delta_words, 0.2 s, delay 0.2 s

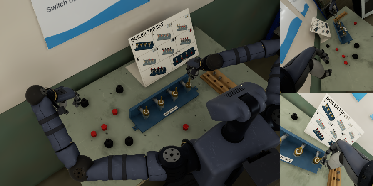R 264 1167 951, 0 100 0, -54 0 84, 4, tips 15 32 125, 16 58 126, 7 44 67, -10 42 60, -22 40 54. L -287 1045 675, 0 100 0, -62 0 -78, 35, tips 15 -22 124, 24 -72 125, 6 -72 126, -10 -40 66, -21 -39 59. Base. Camera 2139, 0 81 58, 100 0 0

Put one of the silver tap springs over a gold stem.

R left 2 down 9 away 1 close 4t501505499i501494498m500500500r500500499l501500500 L right 0 close 1t500500500i500500500r500500499l500500500 B500500500
